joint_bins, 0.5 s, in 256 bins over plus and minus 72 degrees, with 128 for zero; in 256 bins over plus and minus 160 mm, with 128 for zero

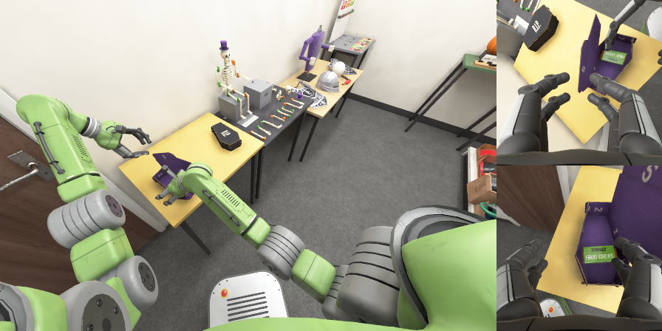R joints -41 -10 72 46 33 -75 94, 505 242 915, 38 59 -71, 84 -54 0, 108, tips 19 -62 146, 18 62 147, -18 62 147, -18 -62 146. L joints 27 27 68 22 93 -145 29, 619 317 1049, 26 -48 -84, -90 20 -39, 29, tips 18 23 147, 18 -22 147, -18 -22 146, -18 22 146. Torso joints 669. Base. Camera 107 -9 1509, 61 -10 -78, -16 -99 0

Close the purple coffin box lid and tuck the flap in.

128 128 128 128 128 128 128 218 128 128 128 128 128 128 128 128 128 128 128 128 128 128 128 128 128 128 128 59 128 128 128 128 128 128 128 128 128 128 128 128 128 120 141 121
